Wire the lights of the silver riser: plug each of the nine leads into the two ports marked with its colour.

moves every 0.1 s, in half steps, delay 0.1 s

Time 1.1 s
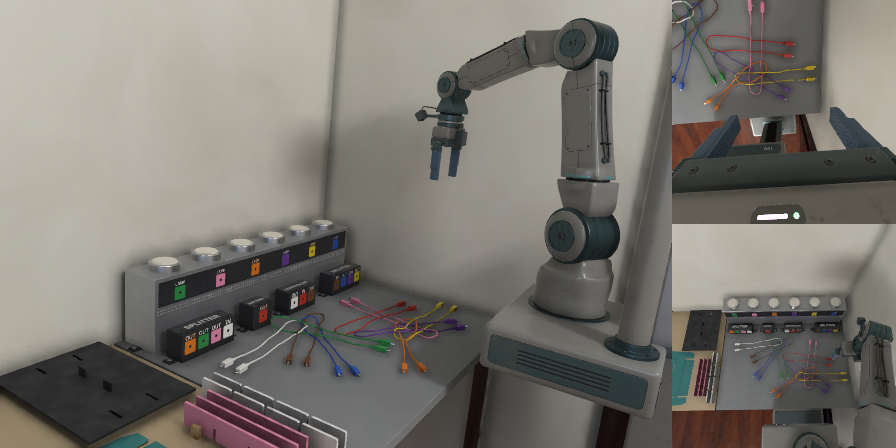C512 R574544617501600500555499584110e623463547

hold
B504500500
B514500498
B521500497
B519500497
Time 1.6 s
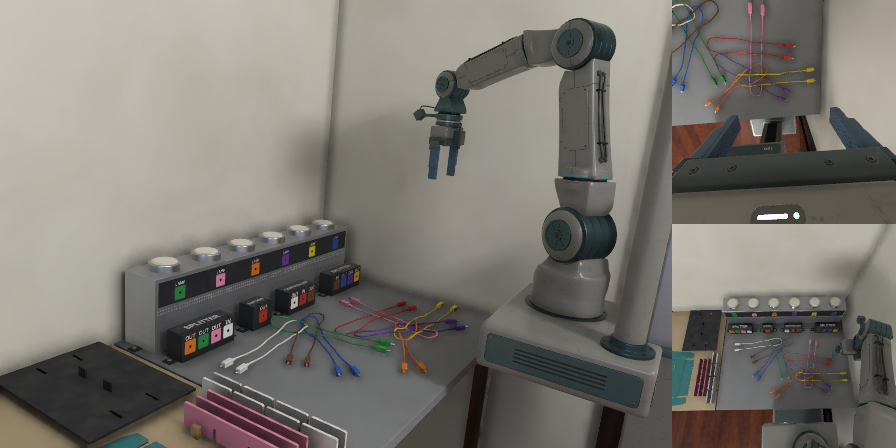C512 R572544618501600501555499583110e622463548

hold
hold
hold
hold
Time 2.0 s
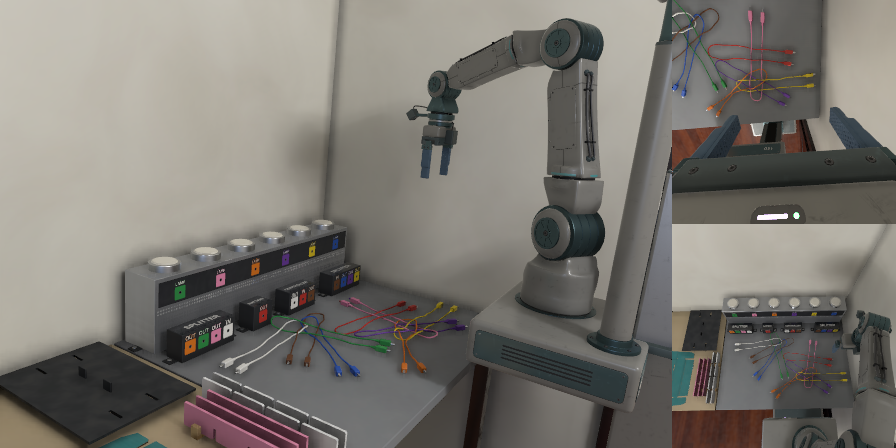C512 R569544621501600500555499583110e618463551

hold
hold
hold
hold
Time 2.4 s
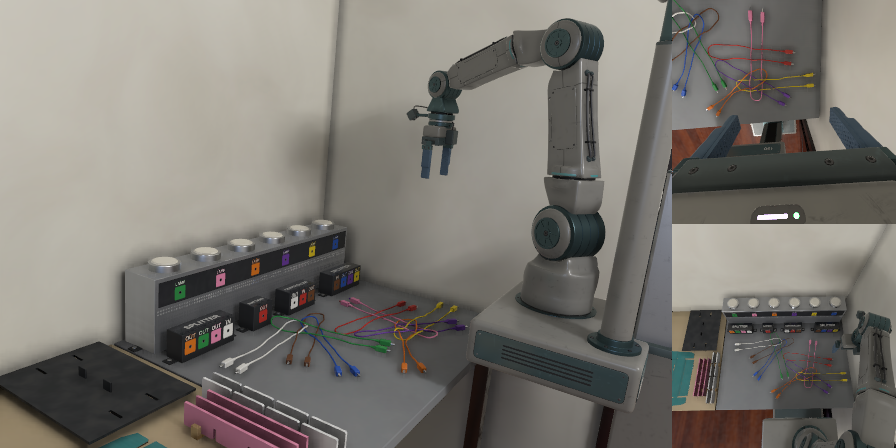C512 R569544621501600500555499583110e618463551

R493514493500502500496
R486530483499506503485
R473554467501512504500
R463576455503516505487
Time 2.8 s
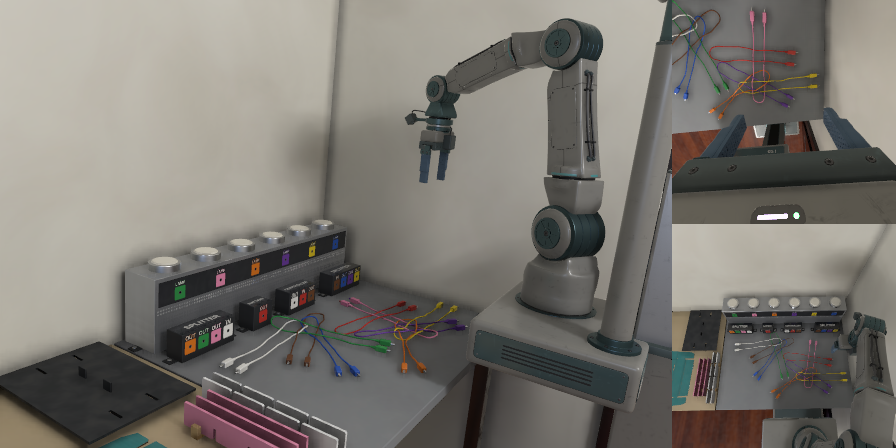C512 R567549619500600500558500582095e617463551

R455590448503518505500
R451596446503518505488
R451598446503518505500
R453596445505518504488
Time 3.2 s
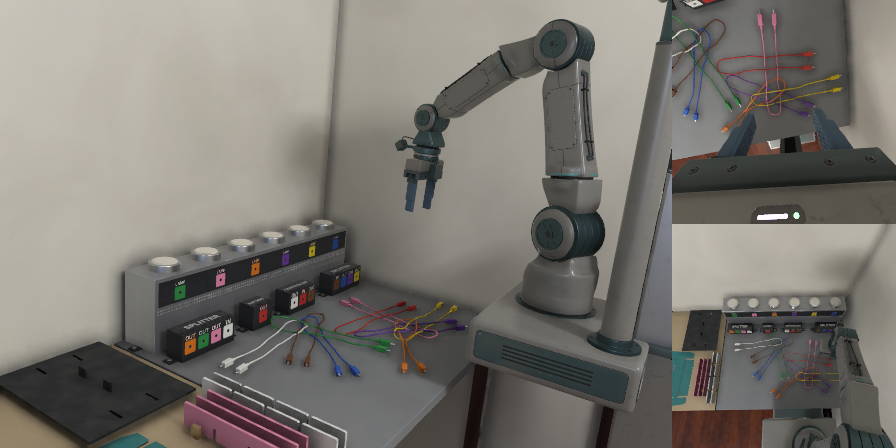C512 R557568608496600503568500574070e614463552

R452596443505520504500
R452598443506520506487
R453598445506520506500
R453596445505518504489
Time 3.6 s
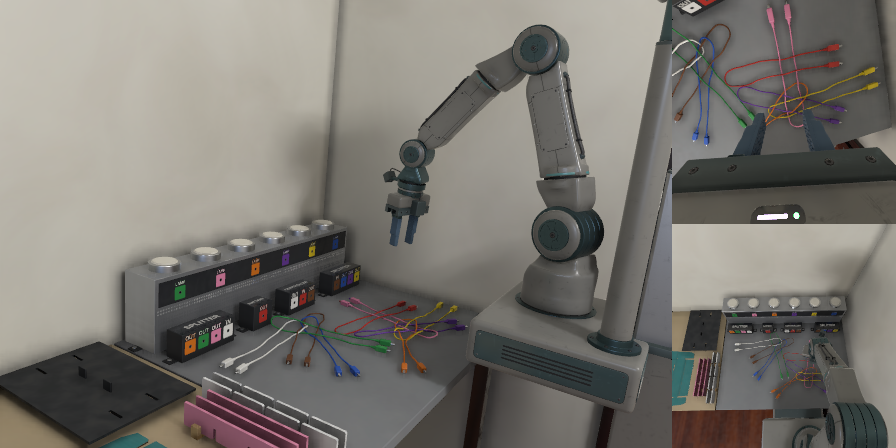C512 R547589596494600508577500563045e605466558

R452592448505518504500
R456584450505518504496
R469564461502514503500
R480540475502508503500
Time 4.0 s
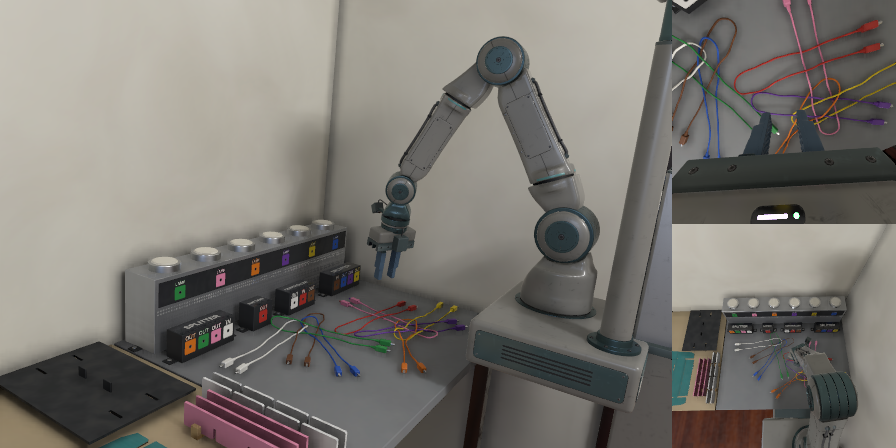C512 R538607585493599512585500553030e587473560

R492518491
hold
hold
hold
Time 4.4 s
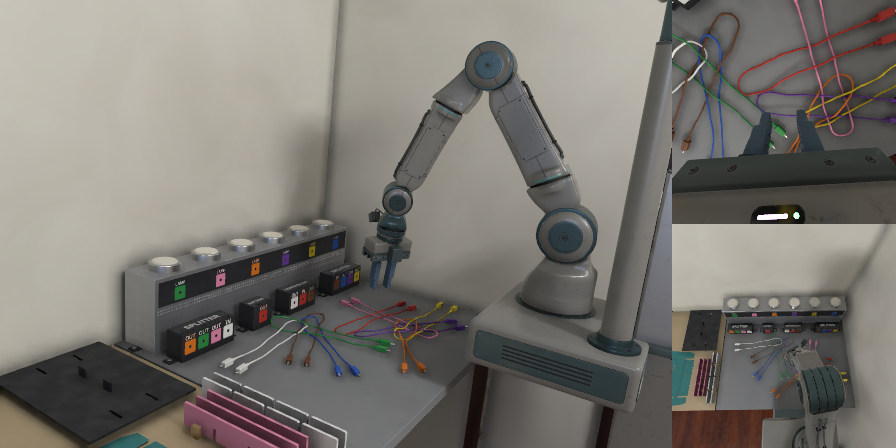C512 R536611583492599513586500551030e581476559

R500500500
hold
R494502494500492500500
R485504488503480501500
R474510479505462504500
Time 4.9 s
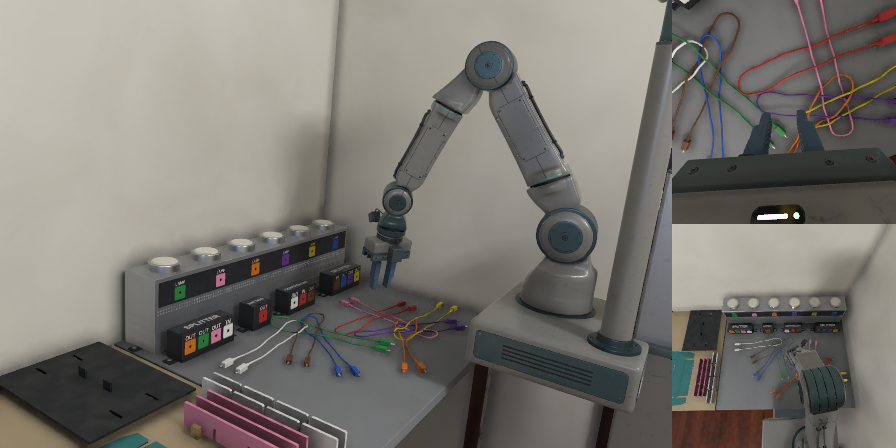C512 R535611582492599513585500553030e580476559

R463512470506446506500
R456514464507438507500
R455514463506434508500
R454514461506434508500
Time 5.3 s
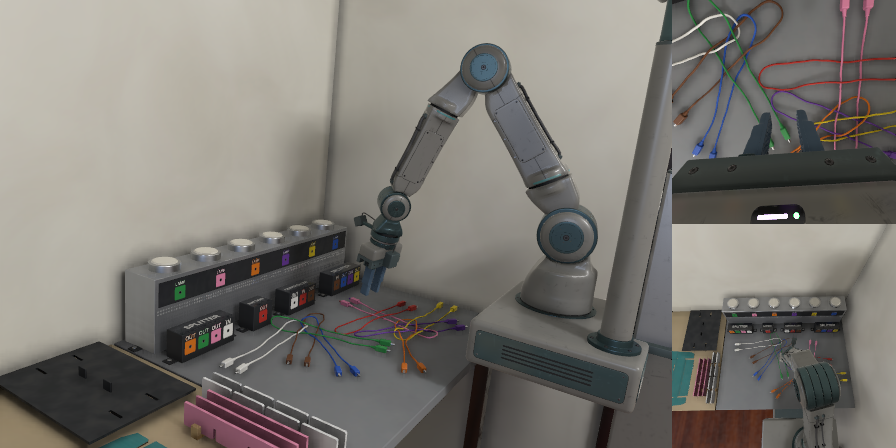C512 R528613577484598513561500579030e577478558

R454512464504434509500
R454510461502432511500
R455508463501432509500
R455506463500434510500
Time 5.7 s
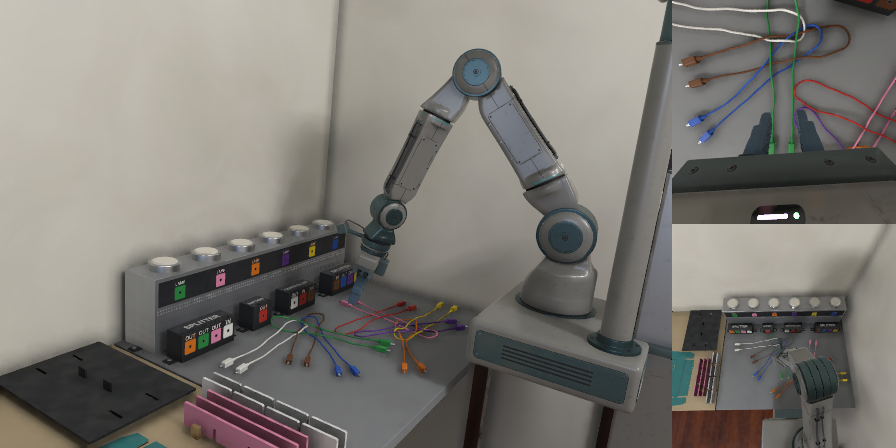C512 R519616568473596504516500599030e574481562

R455506463500434510500
R455504463497434509500
R455504463496432508500
R455504463494432509500
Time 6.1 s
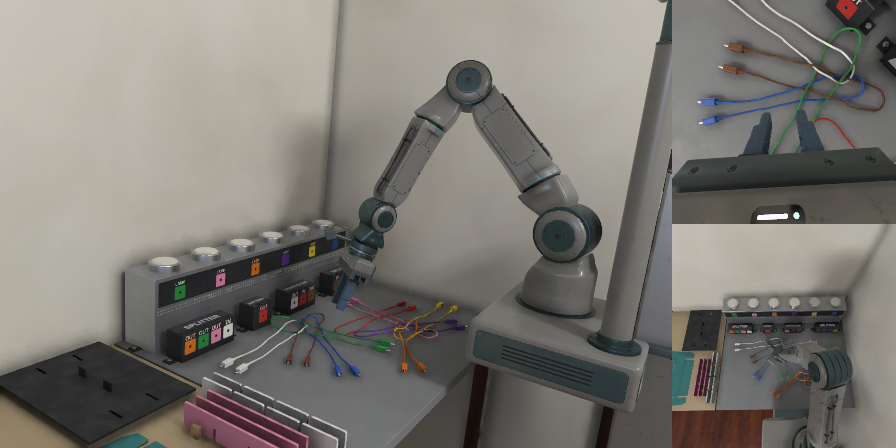C512 R509617560468594489468500595030e574488577

R454504461494432509500
R453506459493434507500e498616605
R454510461490434507500
R454518461490432507500
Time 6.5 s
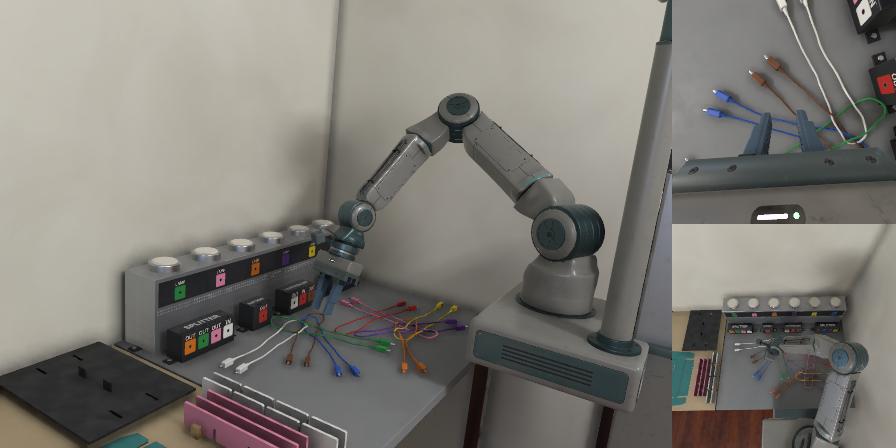C512 R499618552473592471427500568030e575508601

R456524460490432507500
R458532459491434504500
R461536464492440503500
R471530471494454502500
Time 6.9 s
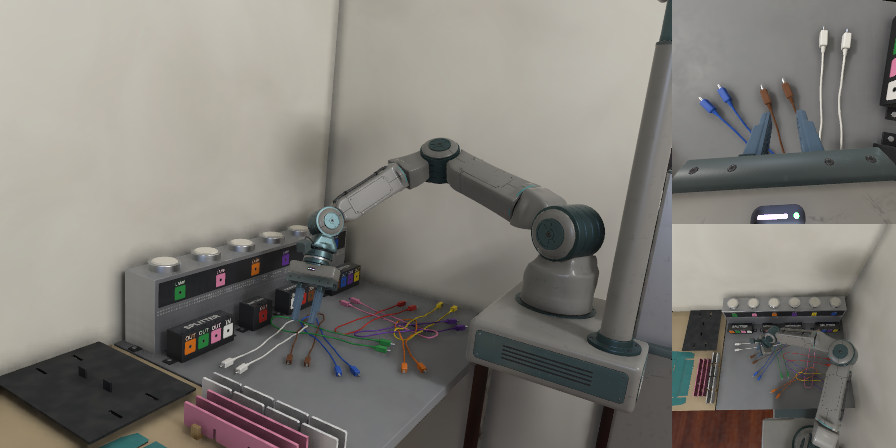C512 R490623544488588455404500527030e568535609

R482522481496470501500
R492510491497486502500
R496504498498496501500
hold
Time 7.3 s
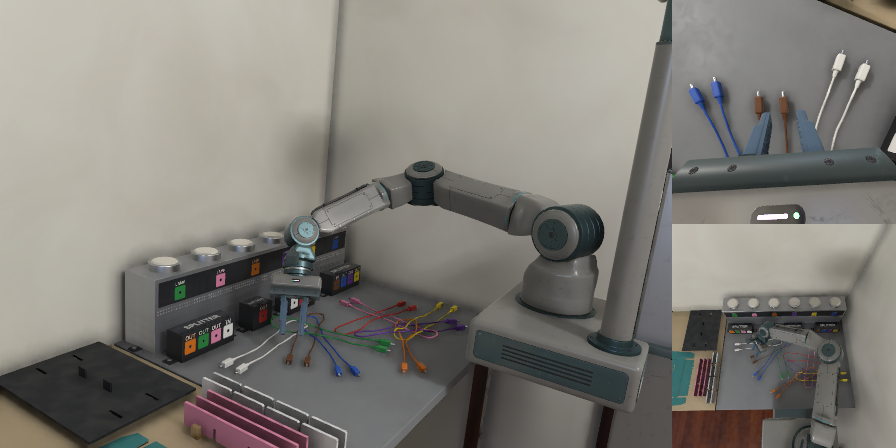C512 R485628540499586450400500502030e560547605

hold
R503510493
R503524486
R502540477
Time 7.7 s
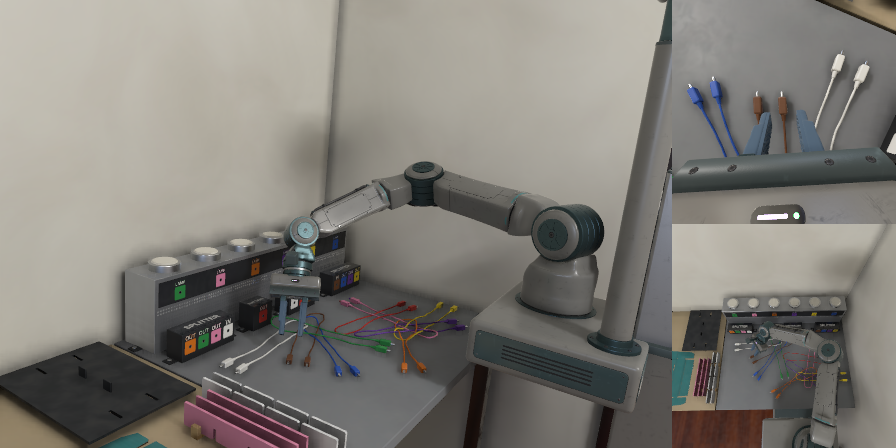C512 R485629539499586450400500502030e560547605

R502550474501502502500
R504548481
R502538489e491528494
R498524497
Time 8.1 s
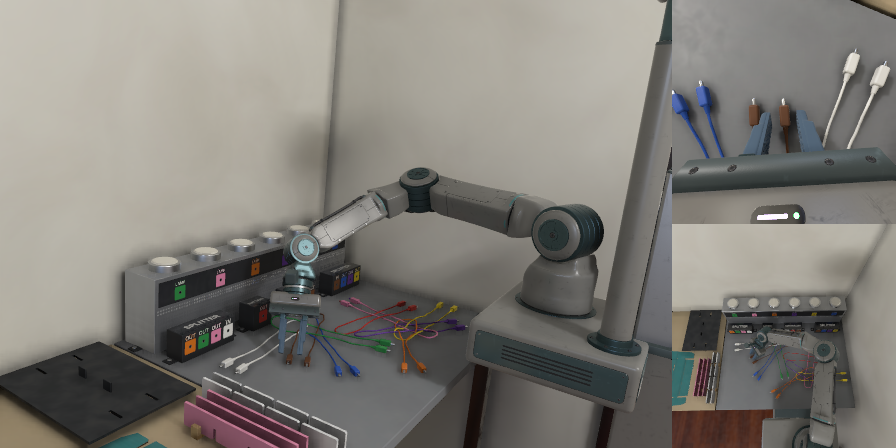C512 R486638535498587450400500503030e557551603

R499514498500500500470
hold
hold
hold
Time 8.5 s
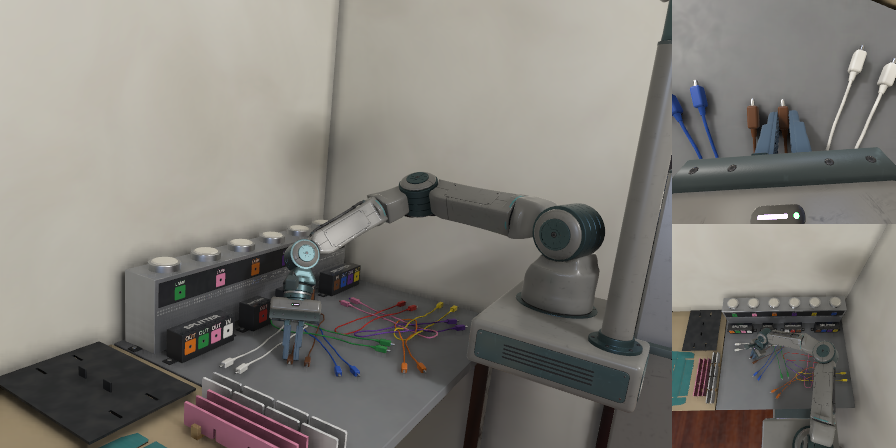C512 R486640534498587450400500503012e557554603

hold
R497502499
R498490501500502500500
R503464512500512500500
R512436528500522500500
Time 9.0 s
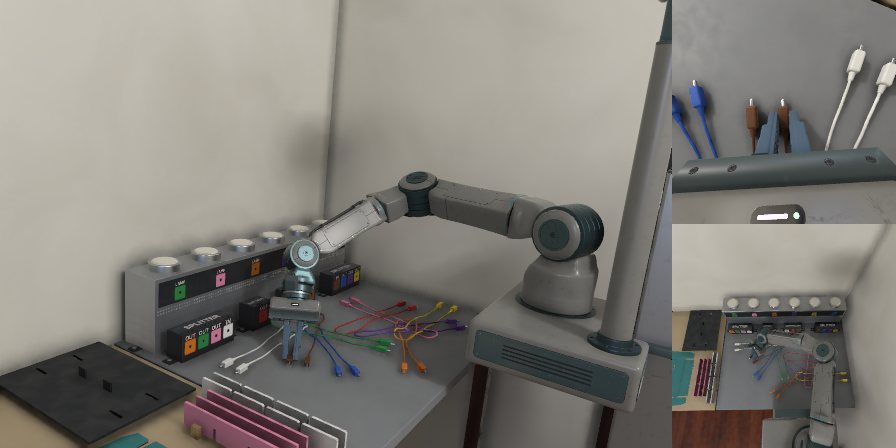C512 R486640534498587450400500503012e557553603

R520424551500538500500
R528426570500552500500
R533434584500560500500e588404542
R536442589500562500500
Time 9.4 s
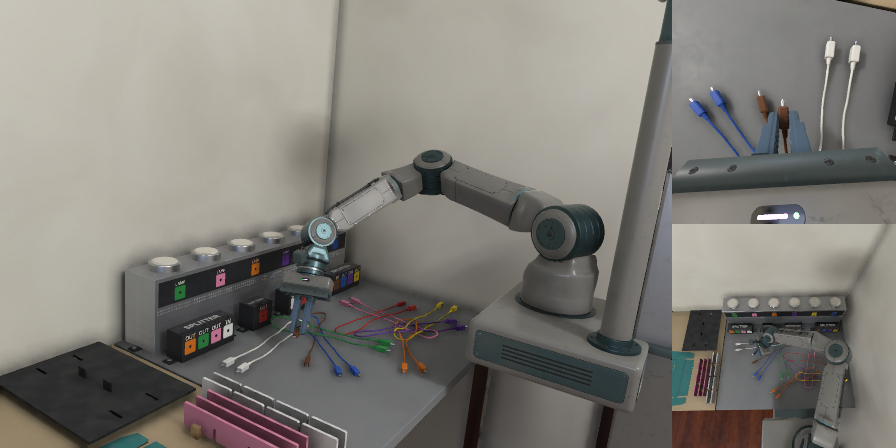C512 R489626544485587452404499529012e568537610

R534454590499564498500
R534464590499564498500
R537474593500564500500
R540482598502564499500
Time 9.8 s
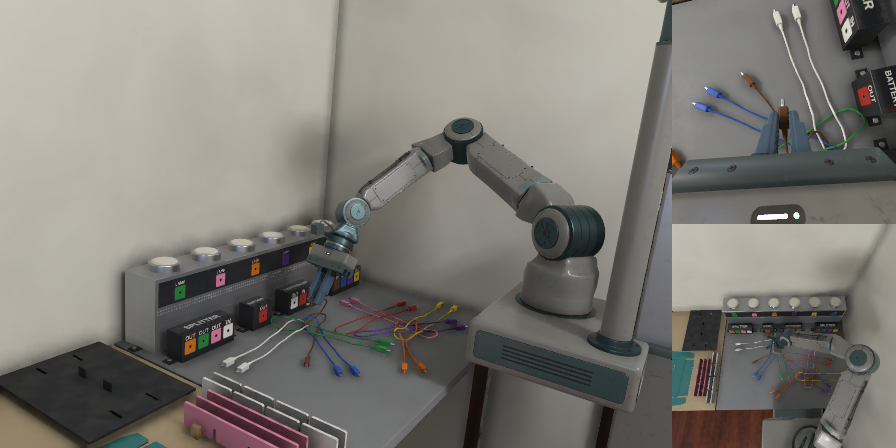C512 R497615563465586464428500569012e585516613

R541490600502564499500
R543496603502564499500
R547500606500564500500
R550504606500564500500
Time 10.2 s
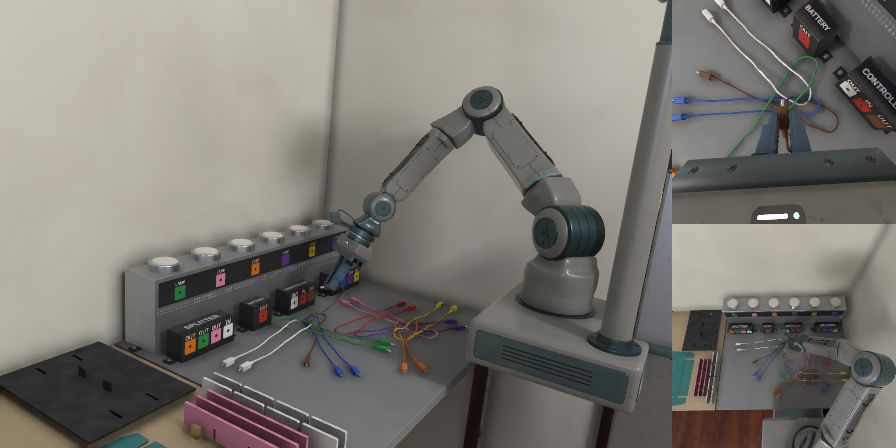C512 R506613584453587483467500594012e592497603

R553510607500562500500
R552518605502558499500
R549530605502554499500
R547542601502550499500
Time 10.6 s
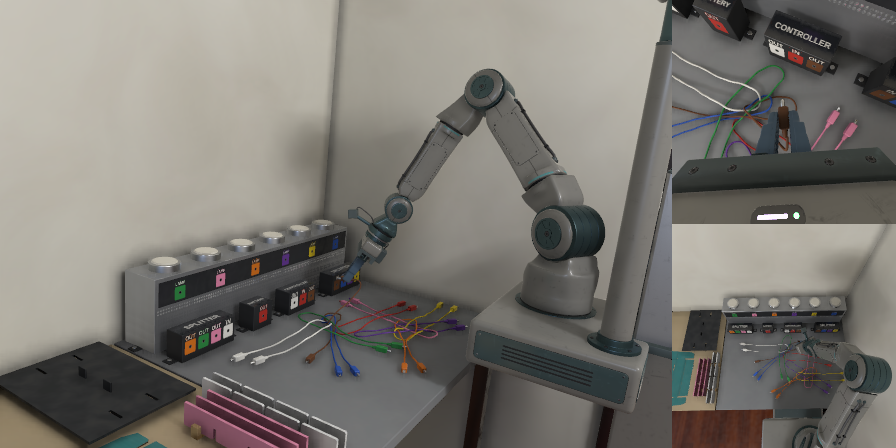C512 R517615606450587505511501599012e590488593

R538552595502544499500
R528554587502538499500
R518556577502530499500
R510554565500524500500
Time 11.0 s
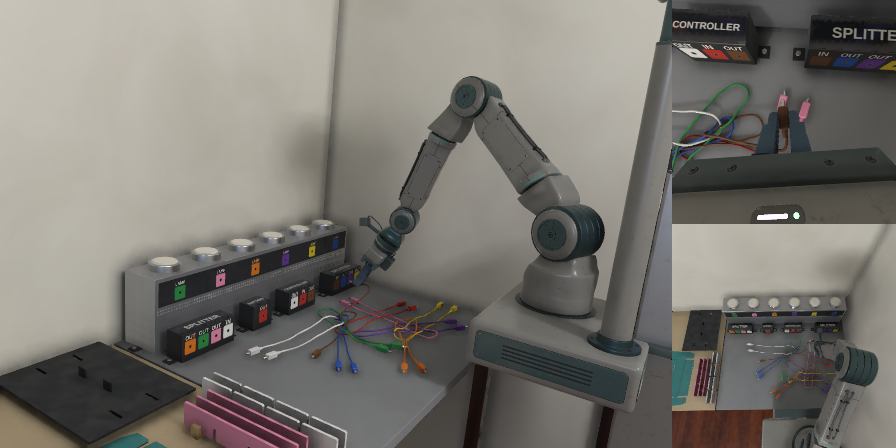C512 R525625626455587521543500590012e582494593

R506542549500518500500
R504526531501510502500
R502512513503504501500
hold
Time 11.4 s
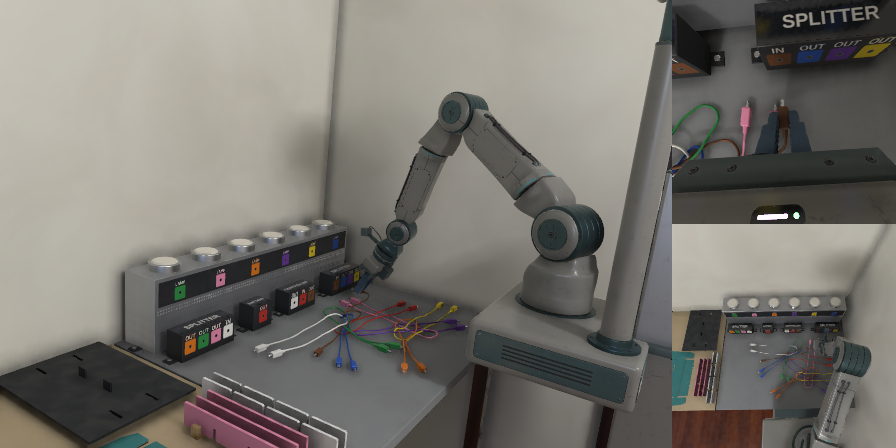C512 R526634637458587527554500584012e577502598

hold
hold
hold
hold
R489498505
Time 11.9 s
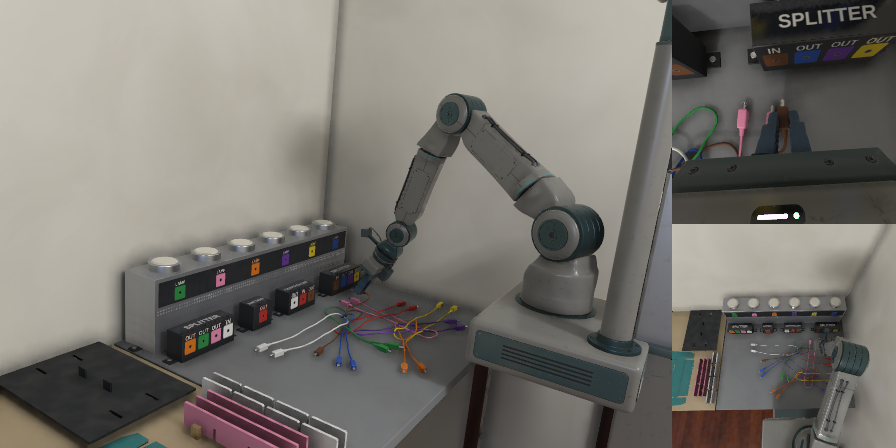C512 R526635637458586528555500583012e576502598

R476498511
R462498519
R455496523498500501500
R460496522
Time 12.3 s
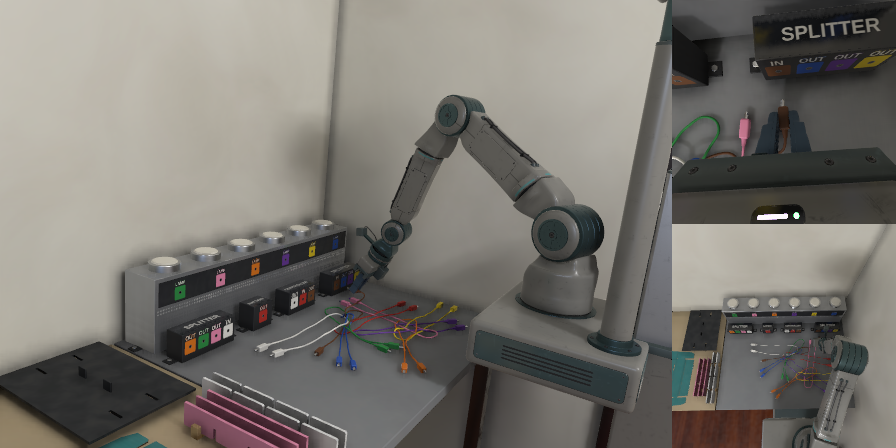C512 R522634640458586528555500584012e575504598

R470498520
R474500515
R477498513
R481498511
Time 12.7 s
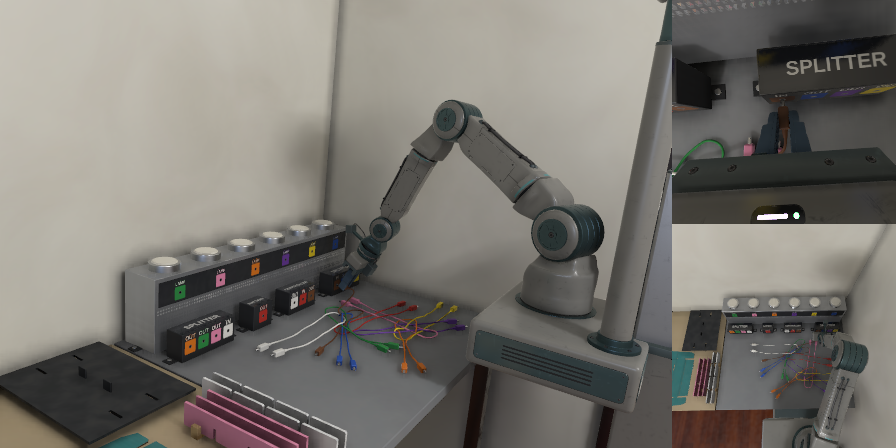C512 R515634644458587527555500583012e575507600

R481498511
hold
R485498510
hold
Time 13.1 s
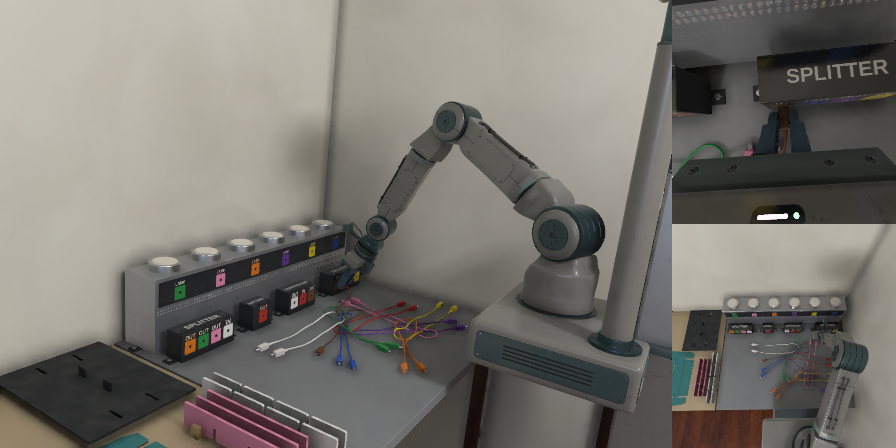C512 R514634645459587527555500583012e575508601

hold
R486498507
hold
R492498503
R501498497
R503498498
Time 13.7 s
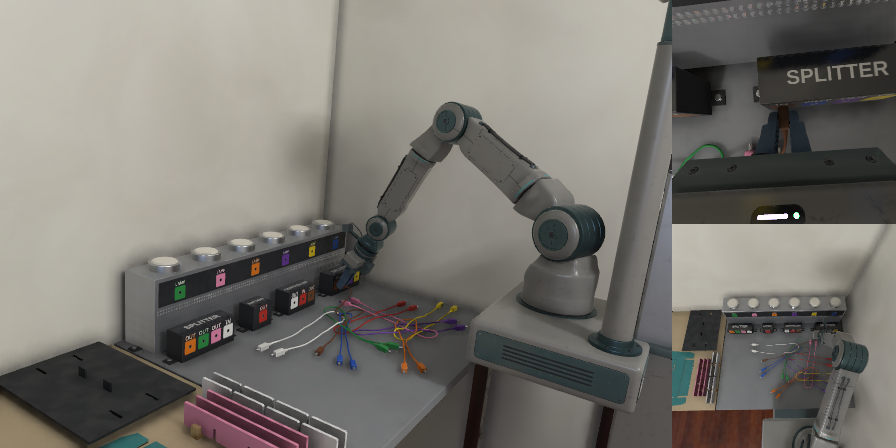C512 R514634645459587527555500583012e575508601

R502498496501500502518
hold
R502498499
hold
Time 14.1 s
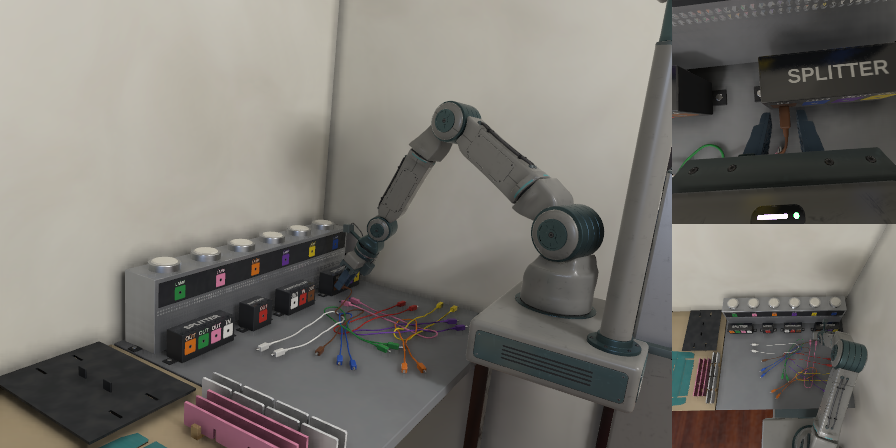C512 R514634644458586528555500583030e574507600

hold
R505490497
R510480493
R518464480500508500500
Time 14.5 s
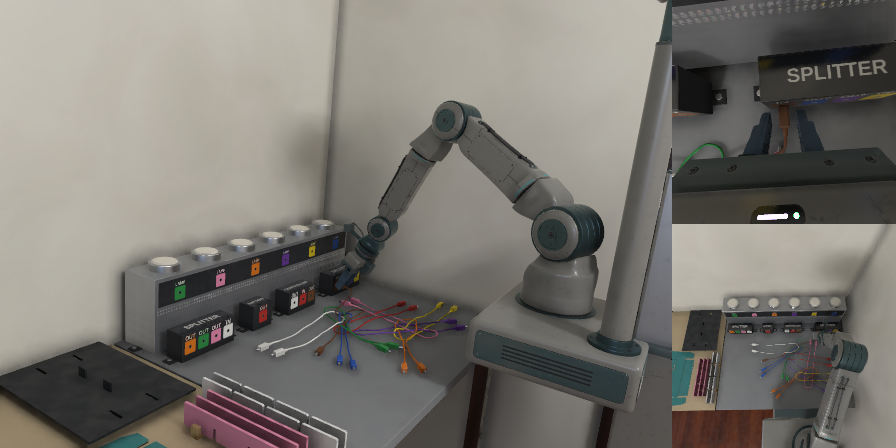C512 R514633644458586528555500583030e575507600

R527456465500520500500
R535456445500538500500
R539464433500552500500
R532470433499562498500
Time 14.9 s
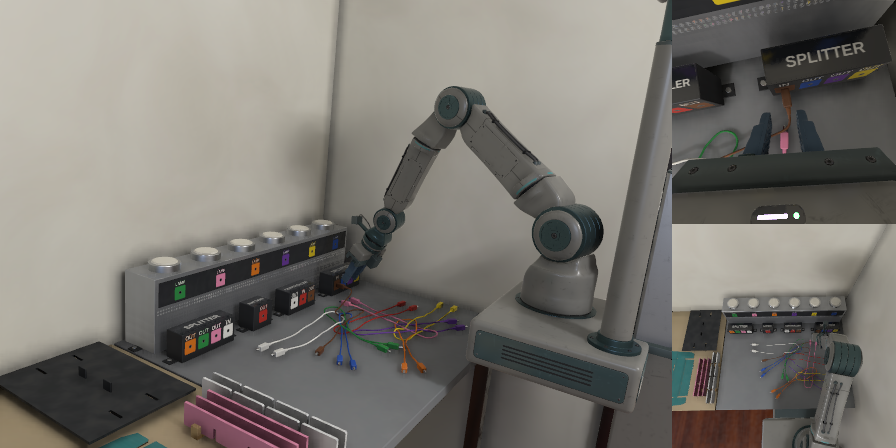C512 R520625638462586533567501575030e572497588

R522476439499564498500
R509482446500566500500
R502486450500568500500
R497488449499568498500
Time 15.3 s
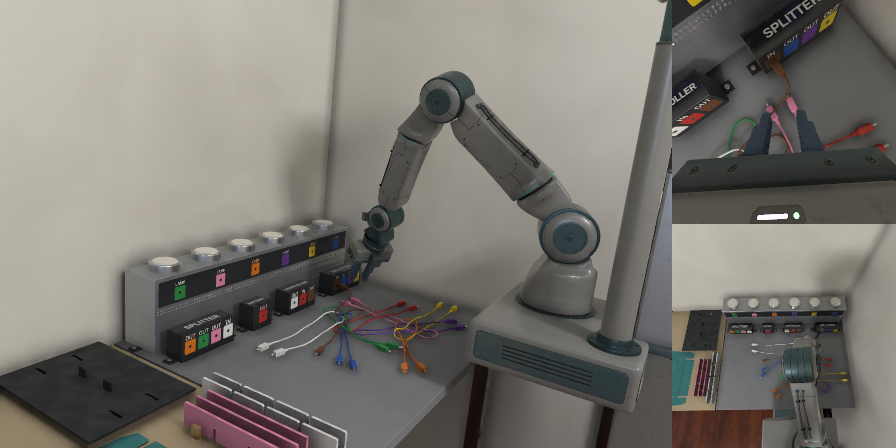C512 R525620625481587546593501538030e558493557

R497490449501568497500
R499492448502568499500e457574365
R502494446500568500500e470572392
R506498445500566500500e477568416
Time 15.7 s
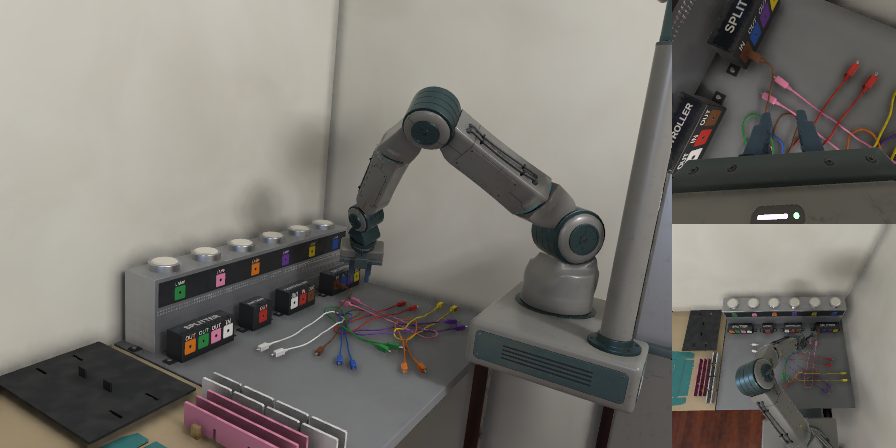C512 R525617614505587550599500489030e546506526

R506500445499566498500
R508500444499566498500
R511502444499568498500
R514502442499568498500
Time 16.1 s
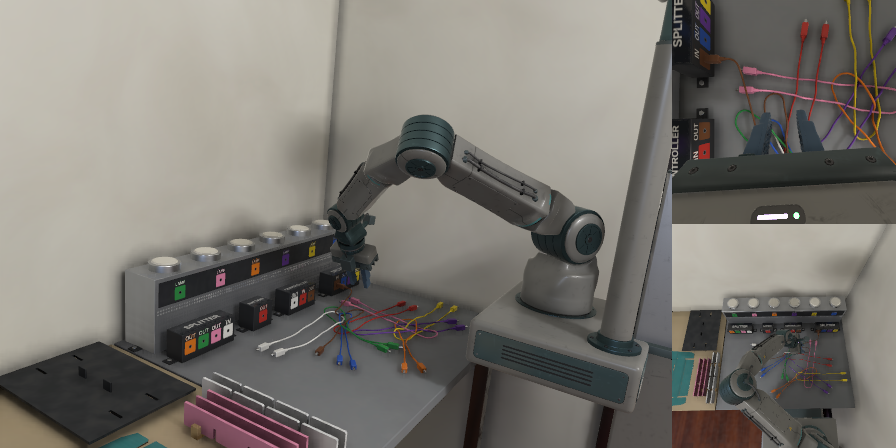C512 R526617603528587541583500444030e543518512

R514502442499568498500
R515502444499566498500
R514504442498566501500
R514508442498568501500e494516502
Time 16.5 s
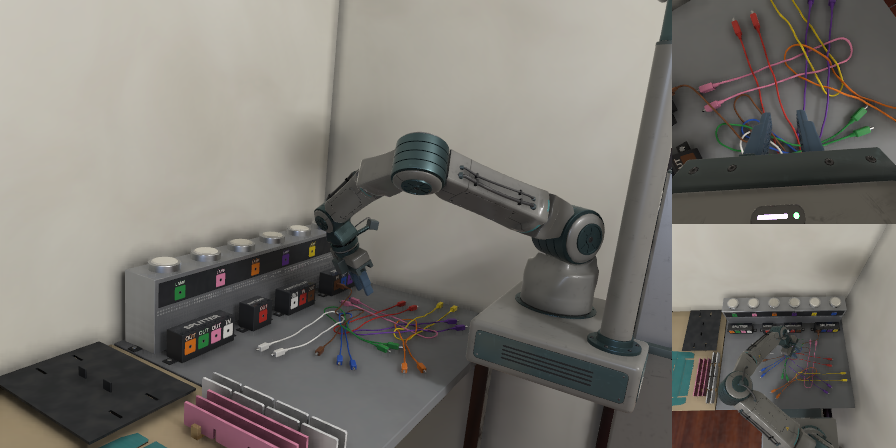C512 R529617591545586523546500411030e541525509

R514510442499568498500e492520503
R514512442499566498500
R514514442499566498500
R514518442498568501500
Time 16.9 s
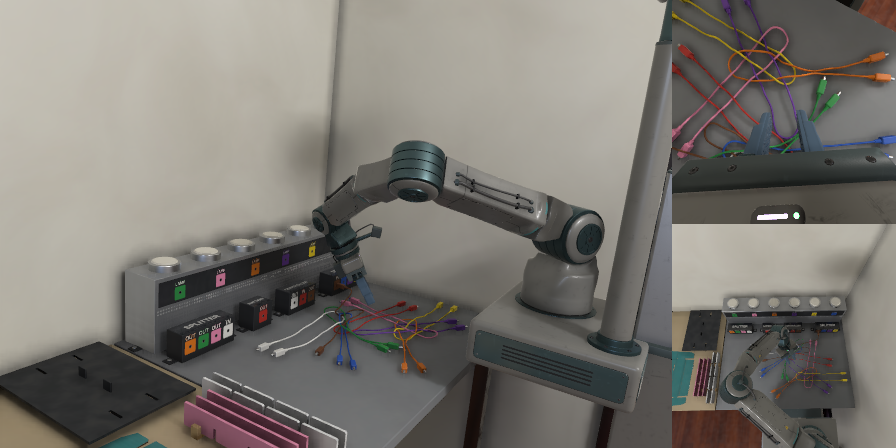C512 R532619578550587500499500400030e539528509

R512522443498568501500
R513526445498564501500e497508499
R513528448499560498500
R509524460499546498500
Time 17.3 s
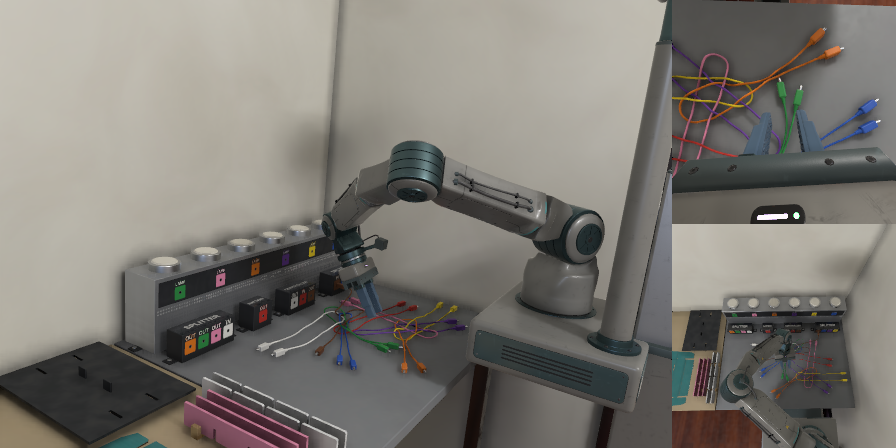C512 R535624566544587476452500412030e539529510

R505516475500530500500
R502508489500516500500
hold
R500500500
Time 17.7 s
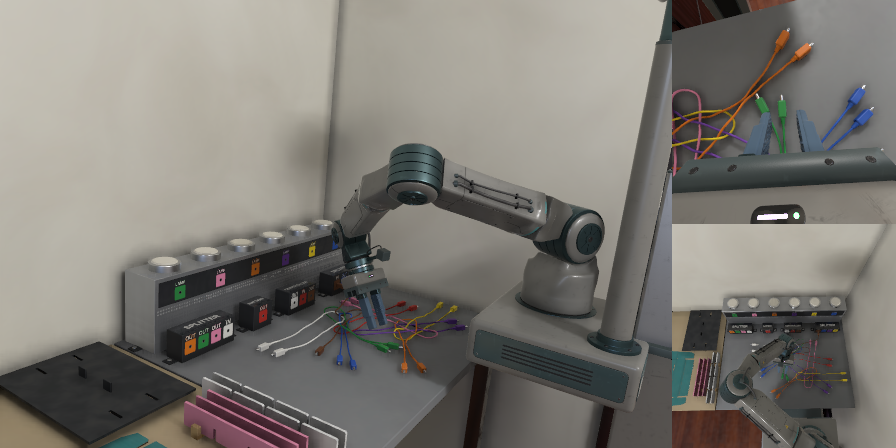C512 R536627560537587466432500427030e539530509

hold
R502500499498498501497
R508508497
R514518493500500500493
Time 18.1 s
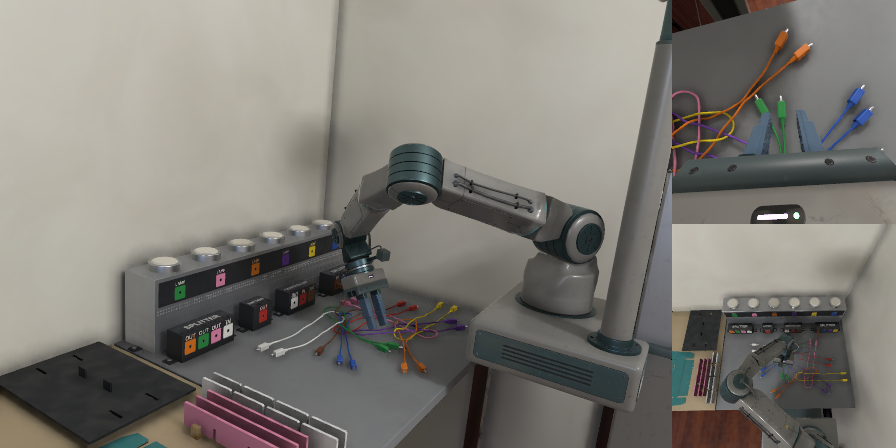C512 R536627560537586466432500427029e539530510

R525534488500502500500
R530544484
R524546489500502500500
R511538495e494530494
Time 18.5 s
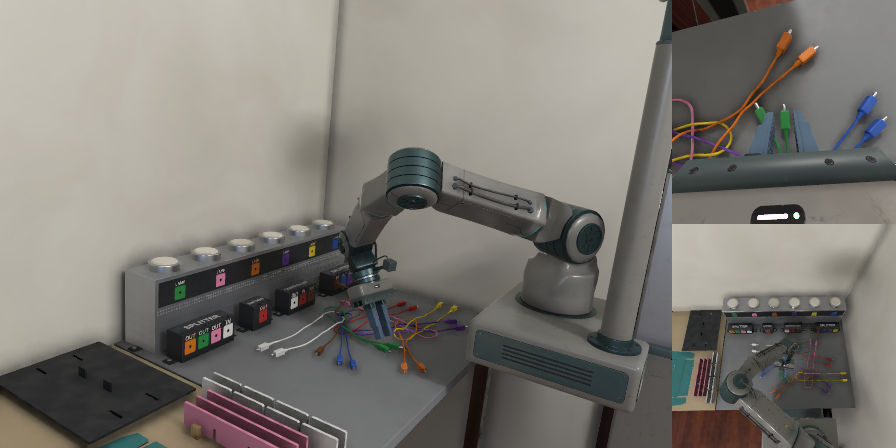C512 R541634557536586465431500427022e538532509

R499526503e494526502
R491526508
R488528511
R486530512
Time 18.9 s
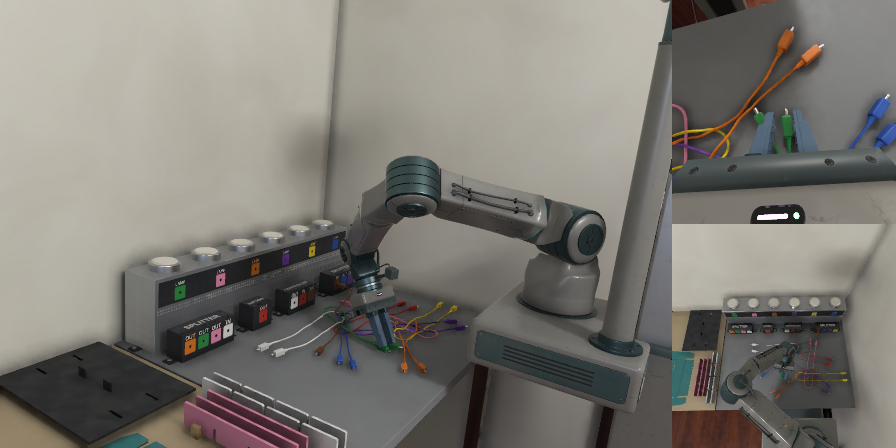C512 R542637557538586465431501428021e538536509

R487530513
hold
hold
R494512502
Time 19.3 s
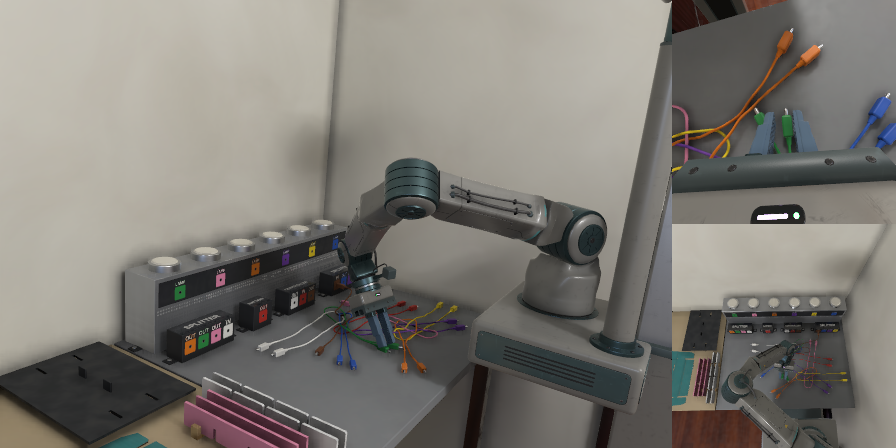C512 R542637557540584464430502428021e537537509

R499496491
R500492490
R503492491
R501504494
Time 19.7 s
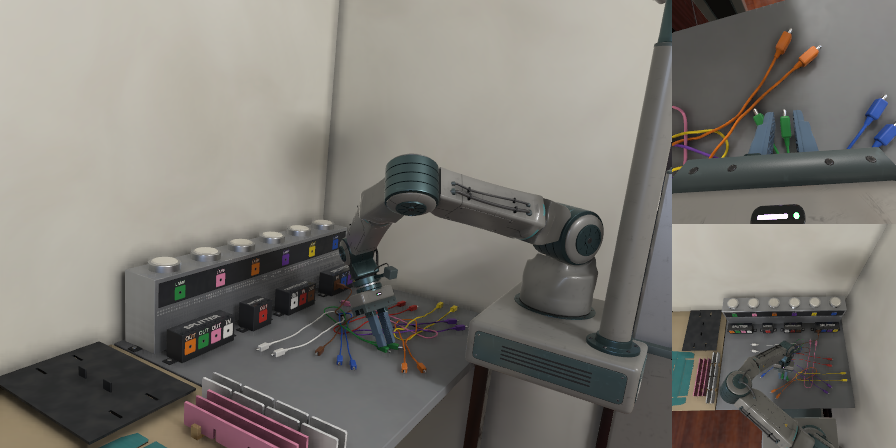C512 R542636556537586465431501428022e538534508

R499516498
R493522504
R488518511
R488514511
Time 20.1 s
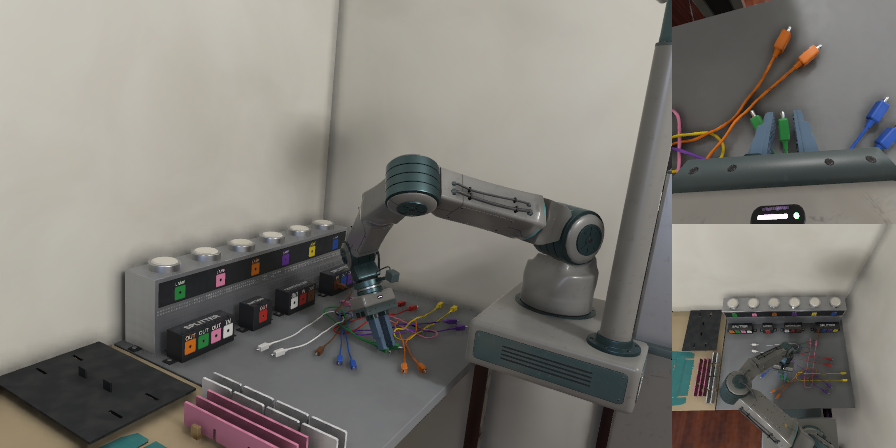C512 R542639556536586465431500428022e538535508

R492510510
hold
R494506506
hold
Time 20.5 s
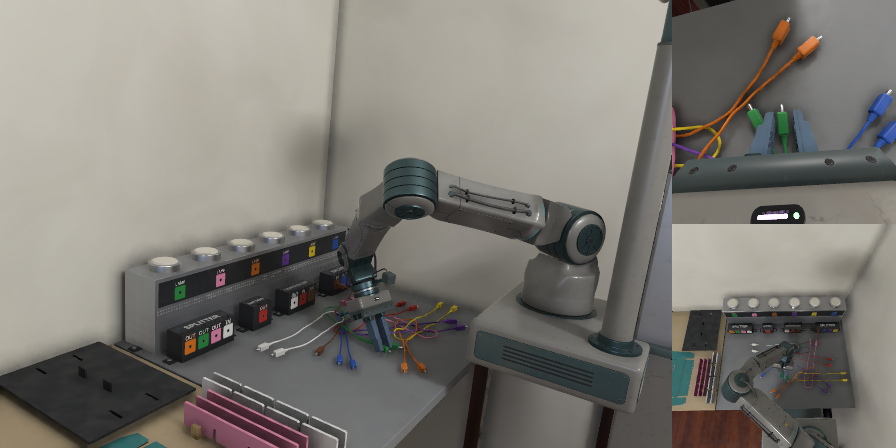C512 R540640557537586465431500428022e537537510

hold
R494504506
R494500506502500503478
R496500505
